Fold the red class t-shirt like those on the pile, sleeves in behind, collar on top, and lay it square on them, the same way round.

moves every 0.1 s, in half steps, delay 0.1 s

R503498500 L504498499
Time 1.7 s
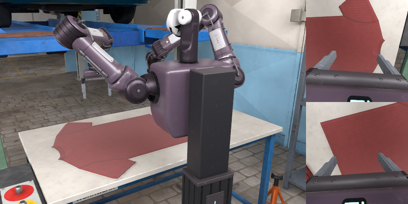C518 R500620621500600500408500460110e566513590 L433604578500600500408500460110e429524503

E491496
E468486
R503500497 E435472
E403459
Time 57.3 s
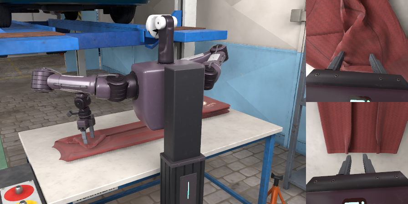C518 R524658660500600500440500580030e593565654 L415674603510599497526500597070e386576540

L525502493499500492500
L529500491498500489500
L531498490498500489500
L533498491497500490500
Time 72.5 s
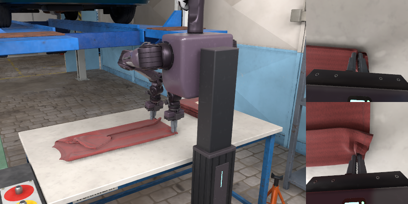C518 R529673635500600500585500552003e574570682 L497672686488597522586500551005e466566621

R487452488 L485454489
R482448487 L482448487
R480448487e477464501 L480448484
R478448485e467448497 L478446485
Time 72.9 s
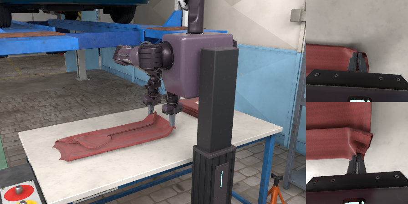C518 R525662633500600500586500552002e571564682 L494662683488597522586499551003e460559619

R477446484e469448496 L477446484
R477446481e472450495 L477446484
R477448481 L477448484
R475448483e471446487 L475450483
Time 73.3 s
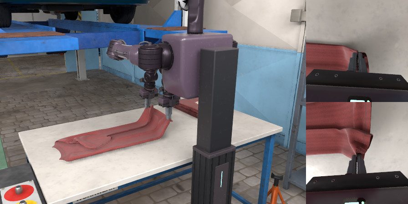C518 R520650629500600500585500552002e564554680 L488650680488597522586499551003e453552614

R474450481e471436484 L474452481
R472454480e474442481 L472452480
R472454480e477454478 L471454479
R469452480e478450477 L469452480
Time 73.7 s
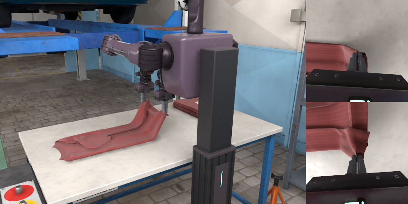C518 R514640626500600500586500552002e557541676 L482639676488597522586499551003e447545609

R468456479e476454475 L468456479
R468460479e479468478 L468460479
R471464478 L469466480
R474470481 L475470483
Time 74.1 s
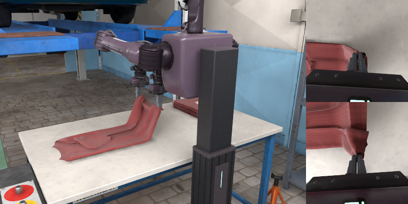C518 R507631621500600500585499552002e552533671 L475631672488597522586499551003e441540602

R478476485e487476482 L480474487
R485482489e491470481 L485482489
R491488492e494478486 L491488492
R497492494e498490493 L497492494
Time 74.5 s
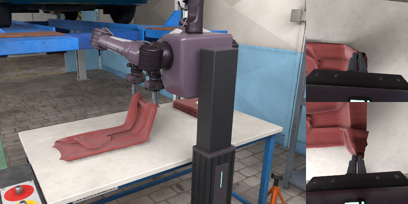C518 R502627619501600500586499552002e549528667 L471627670488597522586499551003e438538598

hold
hold
hold
hold
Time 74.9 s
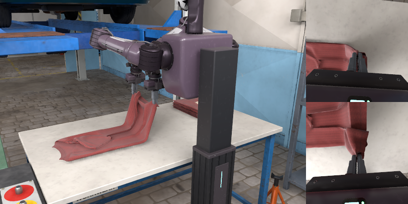C518 R502626619500600500586500552002e549527666 L470626669488597522586499551003e438538597

hold
R504500498 L504500498
R506500500 L506500500
hold
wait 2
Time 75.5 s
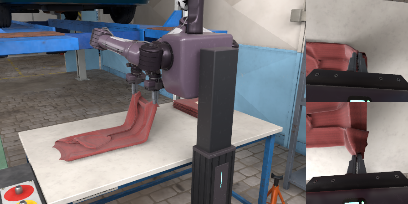C518 R502626619500600500586500552002e550527667 L471626670488597522586499551003e438538598

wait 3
B500505500
B500513500
B500523500
B500531500
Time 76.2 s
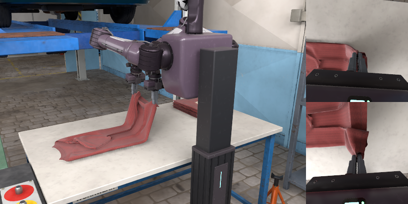C518 R500626618500600500586500552002e545527664 L469626668487597521586500551003e434538595

B500539500
B500546501
B500551501
B500554500
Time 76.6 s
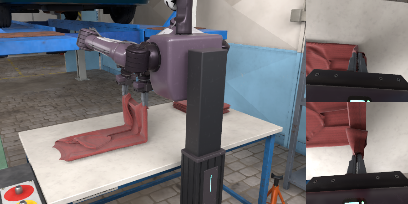C518 R484626607500600500585500552002e528527654 L452626658488597521586500551003e417538585

B500556500
B500557500
B500557500
B500554500
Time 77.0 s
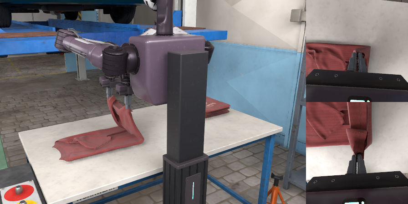C518 R462626594500600500585500552002e506527641 L430626645488597522586499551003e395538572

B500551500
B500545500
B500539500
B500531501
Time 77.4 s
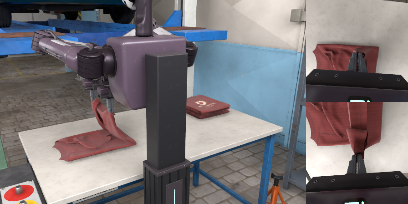C518 R443626583501600500585499552002e489527630 L411626634488597522586499551003e378538561

B500523500
B500514500
hold
hold
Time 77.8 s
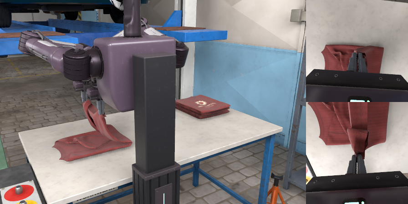C518 R435626578501600500585499552002e483527627 L404626629488597522586499551003e372538558

B500500500
hold
hold
hold
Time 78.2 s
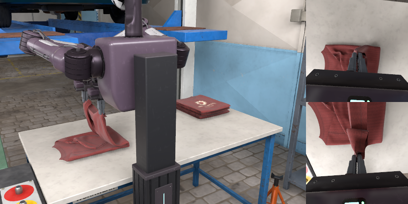C518 R436626579500600500585500552002e483527626 L405626629487597521586500551003e372538557

hold
hold
hold
hold
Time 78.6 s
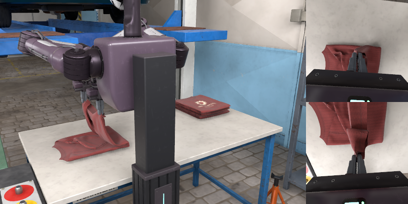C518 R436626578500600500585499552002e483527626 L404626629488597522586499551003e371538557

hold
hold
R498502496 L498502496
R494506495 L494506495
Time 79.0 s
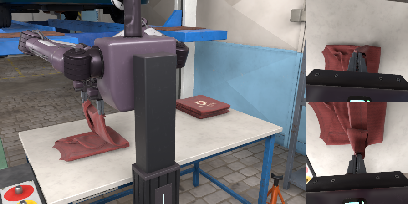C518 R436626578500600500585500552002e482527626 L404626629488597522586499551003e371538557

R490512493499500501500 L491510492500500497500
R487514491 L488514489
R484518488499500504500 L484518488500500497500
R481522488 L483522486500502494500
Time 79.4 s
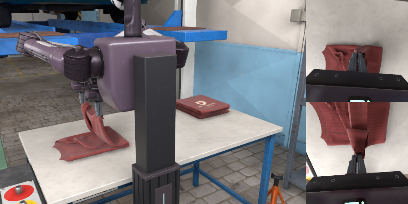C518 R432630576499600499585501552002e480530625 L400630627489597521586498552003e369540554

R478526485499500504500 L480524484500502494500
R477528484499502504500 L477528481500500494500
R474530484497502503500 L477530481500500494500
R474532484496500504500 L477532481500500494500
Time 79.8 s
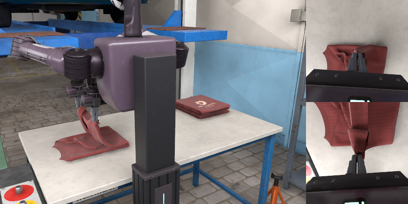C518 R427636574497600498586503551002e475535622 L396636624494598521586495551003e365544549

R475532485497500506500 L478530485501502496500
R477534487497500506500 L478532485503502494500
R478534485497500506500 L478532482503500494500
R477534484497500506500 L478532482505500494500
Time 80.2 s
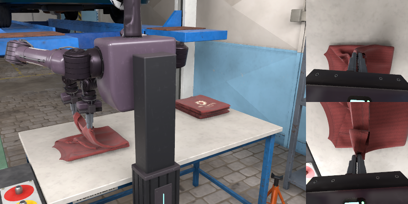C518 R421643571494600496586507551002e471541620 L390643621498598522586490550003e361548543

R477534484497500506500 L480532484505500494500
R478534485497500506500 L480534484503500494500
R480534487499500504500 L480534484503500494500
R480536487497500506500 L481534485505500494500
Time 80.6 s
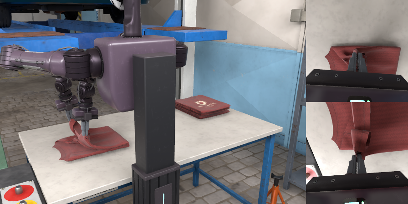C518 R415651567490599494585511551002e467547617 L385651617503597524586485550003e359553536

R478536488497500506500e493548496 L481534485504502496500e492514482
R478534485 L481534485504502496500
R481534488499500504500e497560494 L483534486504500496500
R483536489497500506500e504562501 L484534485503500494500
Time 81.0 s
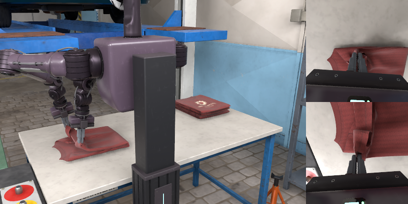C518 R409661564487599493585515551002e465558615 L379660614507596528585480548003e357556532

R487534491e503556494 L487532488
R488530492e504548493 L487528491503500497500
R493526493499500504500e504536496 L491526492
R497522494e503532494 L494522492501500499500
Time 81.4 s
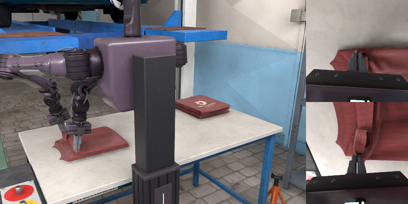C518 R406668563485599491585517550002e466568614 L376667611510595529585477548003e357559530

R497516497e504526496 L497514494501500499500
R500510497499500501500e503520497 L499510499501500499500
R501504499e503512500
L501500499
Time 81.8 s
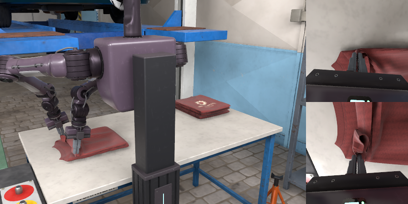C518 R405671562484598491584518550002e467572614 L375670611511595529585476548003e357561530

hold
hold
hold
hold
R506498500500500500510 L506498503497500503510
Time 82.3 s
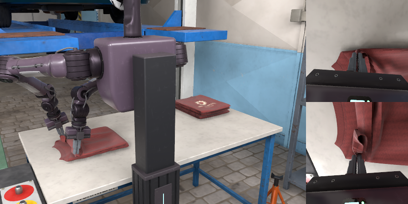C518 R405671562484598491584518550002e467572614 L375670611511595529585476548003e357561529

R507498501500500500520e509510505 L509498503495500506520
R509496503499500501500 L510496504492500509500
R507496501499500501534 L507498504490498510533
R504496501 L507498501490498510500
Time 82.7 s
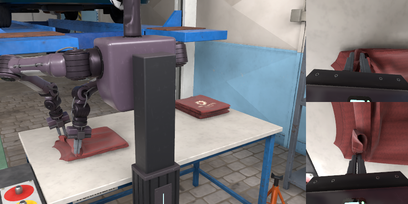C518 R407670563484598490584519550016e468574615 L376670612505597524585483549029e358560535

R504498501500500503534 L504498498490500510520
L501498499489500509500
R503498500499500501508 L501498499489498509503
R500498500497500503500 L500500497490498510500
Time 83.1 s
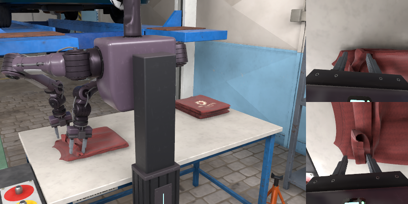C518 R406670563483598490584520550053e469574616 L376670612497599515586495551052e360559541

R499500499496500507500 L500502494489500512500
R494502497495500509500 L497502492488500510500
R490502496495500509500 L493504490488498510500
R487502493495500509500 L491504489489498512500
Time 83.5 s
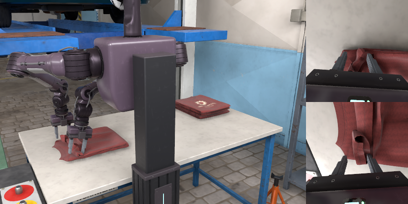C518 R405671563478596486583526549053e471575618 L375671610490599508586505551052e363559547

R488502492495500509494 L491502489490500510495
R487502491496500507500 L487500488495500506500
R483502489496500507489 L483500486497500503492
R478502488495500509500 L478502485497500503500
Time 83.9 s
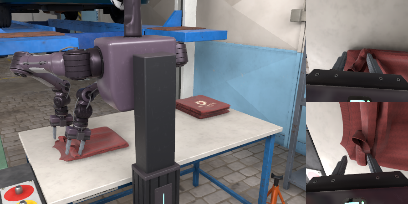C518 R401672561472595483581533548053e472576618 L372672608485599503585511551044e364559548

R477502487496500510484 L475502485497500503496
R478502485496500507500 L475500485
R481502485496500507495 L478498485500500503497
R484500488495500509500 L481498485
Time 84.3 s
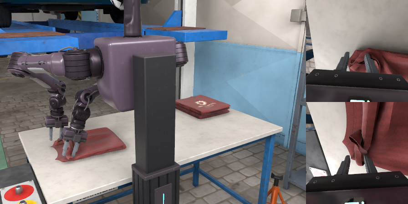C518 R396672558467592480579539547032e471578616 L366672605483599502585513551037e363559546

R488500492496500507500 L487498488499500501500
R496498496497500506500 L494496492499500501500
R500494497 L500494494499500501504
R507486501500500500500 L504488496500500500500
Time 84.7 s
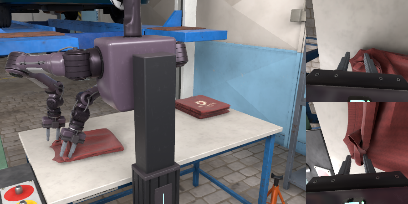C518 R394672557463590478577543547032e472579617 L364672603483598501585515551037e362559544

R513476504501500499504 L506480497501500499507
R519466506501500499500 L506472497503500497500e495480493
R523458508501500499507 L508466497503500497510e494478489
R526452510503500497500 L508460497
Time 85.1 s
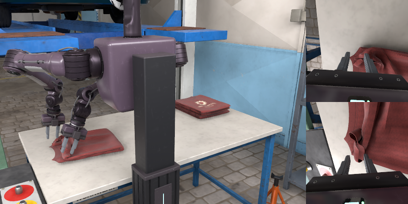C518 R397665558464591479578541547039e474576620 L364666602484599503585512551037e361555541

R529448513 L508460497501500499513
R529452510500500497500 L508464497500500497500
R526462510500500497500 L507468498
R517478505 L506482500
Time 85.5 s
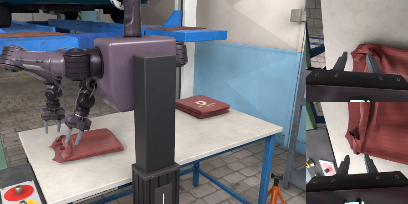C518 R403655561466592480579540547039e477570626 L366659602486599503585511551050e359551539

L503494500501500499500
L501498499
hold
R503498500500500500503
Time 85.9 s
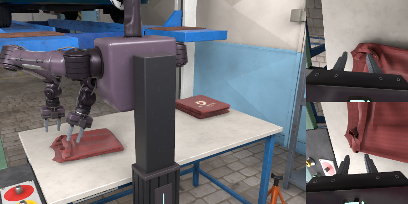C518 R403654561466592480579539547039e477570626 L365658602487599503585510551050e359551538

R506498503503496500500 L504496498500496500500
R510498507503494500504 L504494498500492500503
R515500511504490501500 L504494498500490500500
R516500515504488501506 L504494498500486497504
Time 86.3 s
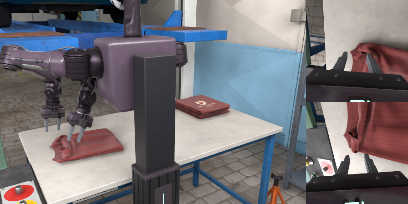C518 R405654563467592480576538553045e478569627 L366657602487599503582509557052e359551538

R519498518506484503500 L506492497500484497500
R522498520507480501503e510480512 L504488496500480497503
R526498524510478501500e510478512 L507488495501476496500
R528498526509476503503e516476518 L507488495501474496503
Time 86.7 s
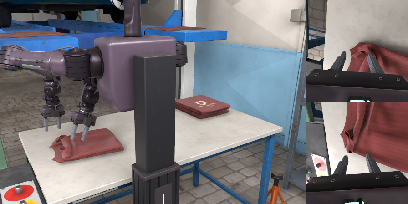C518 R410654568469593481566535566051e481565630 L366655601490599501572507570061e359551537

R529500530509474503500e519478518 L508488494500472494500
R530498533511472502503 L510486495501470493503
R529498530511472502500 L510488495500470494500
R528500529511472502503 L511490494501470496504
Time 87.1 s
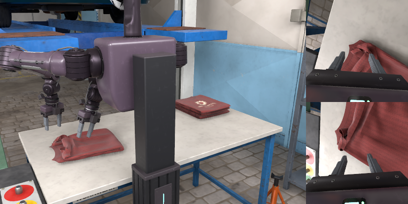C518 R415654574471594482552531580054e485560634 L368653600494600500556504582063e358552535

R527500530511472502500 L511492494501470496500
R527500530510472501503 L511494494500470494500
R525498532510472501500 L511494494501470493500
R524498530511472502504 L511496494503470494507
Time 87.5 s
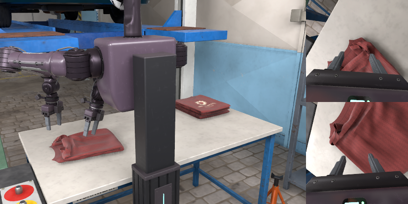C518 R420654581474595484533525591060e489555636 L370652599498600500536501593067e358553533

R525500529511470502500 L513496495500470497500
R524502527509470503503 L514498494500470500505e502498504
R522504529509472503500 L514498494500470500500
R521504528509472503503 L517498494500470500505
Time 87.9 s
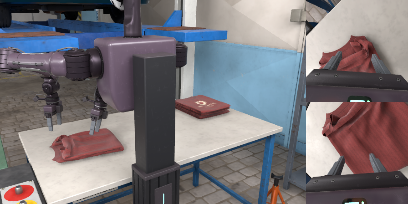C518 R425655588475596485511518598067e493551638 L372652598500600500513500599079e357553532

R521508528509472503500 L517498494500470500500
R519508529509470503503 L518498492500470500505
R518510528509470503500 L521498492500470500500
R518512528509472503503 L522498494500470500504
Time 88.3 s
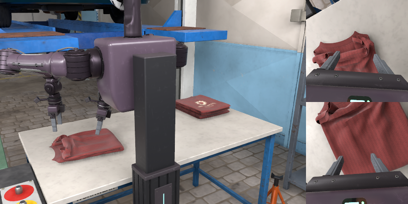C518 R429657594477596486488511599073e496548640 L376652597500600500489500599089e357554531

R517512526506472503500e509486503 L522498494500472500500
R517512526506474503500 L522498494500474500503
R514510521507478501500 L521498495500476500500
R511508518506480503504 L518498495500478500500
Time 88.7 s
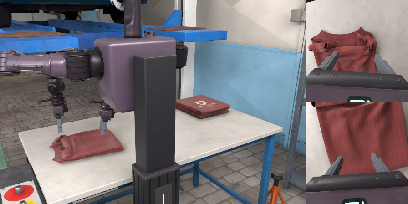C518 R432660600478597487468506595076e497546640 L380652596500600500469500595096e357556531

R510508515506482503500 L517500494500482500500
R509506514504486501500e509510505 L515500495500486500504
R507504510504488501500e509516505 L511498497500488500500
R507504507501492501500e507514504 L510498498500492500500
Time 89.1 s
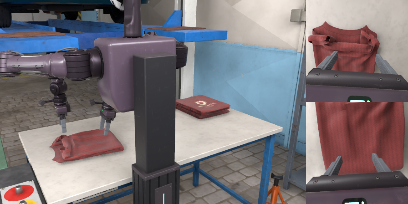C518 R433661603479597487457502590080e499547641 L382652595500600500458500591100e357556531

R504502501500496500500e507510504 L507498498499496501500
hold
L501498499
hold
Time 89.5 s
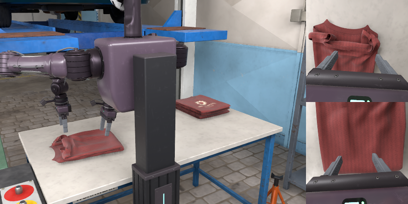C518 R433662603479597487455502589080e500548641 L383652595500600499456500590100e357557532

hold
hold
R504502501 L510500498501500499500
R504504501 L518502501503500497503
R503508503 L527504500503500497500
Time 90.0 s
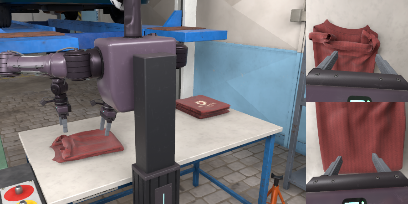C518 R434662603479597487455502590080e500549641 L384652595500600500456500590100e357557531

R503510503500500503500 L534506499503502497504
R504512504 L540510499503502494500
R507514504499502501500e512524505 L542514498504500493504
R504516504499502501500 L541516497504500493500e502508504
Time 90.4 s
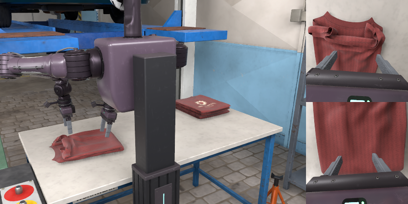C518 R434665604478597487456502590080e501552642 L391654595504600502457500590107e357559532

R504514504 L537518499505500494500
R504514504500500503500e510516504 L532520497505502494500
R504516504e514524505 L530524495503502494500
R504514504499500501500e513524504 L525526496501500496500
